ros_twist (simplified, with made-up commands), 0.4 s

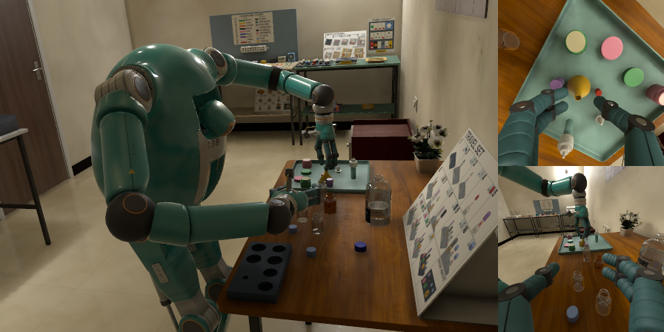R 387 -61 130, 1 99 -16, 100 -1 -1, 63, tips 0 -40 145, 12 39 147, -12 39 147. L 398 311 70, 1 0 -100, -59 81 0, 37, tips 0 28 145, 12 -27 147, -12 -27 147. Base. Camera 627 -1092 587, -32 88 -34, 95 31 -8

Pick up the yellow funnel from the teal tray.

right_twist: {linear: {x: 0.000, y: 0.000, z: 0.000}, angular: {x: 0.00, y: 0.00, z: 0.00}}
right_gripper: {position: 0.063}
right_thumb: {thumb_x: 0.000, thumb_y: 0.000, thumb_z: 0.000}
right_index: {index_x: 0.000, index_y: 0.000, index_z: 0.000}
right_middle: {middle_x: 0.000, middle_y: 0.000, middle_z: 0.000}
left_twist: {linear: {x: -0.002, y: 0.000, z: -0.042}, angular: {x: 0.00, y: 0.00, z: 0.00}}
left_gripper: {position: 0.023}
left_thumb: {thumb_x: 0.000, thumb_y: -0.005, thumb_z: 0.000}
left_index: {index_x: 0.000, index_y: 0.009, index_z: 0.000}
left_middle: {middle_x: 0.000, middle_y: 0.009, middle_z: 0.000}
cmd_vel: {linear: {x: 0.000, y: 0.000}, angular: {z: 0.000}}
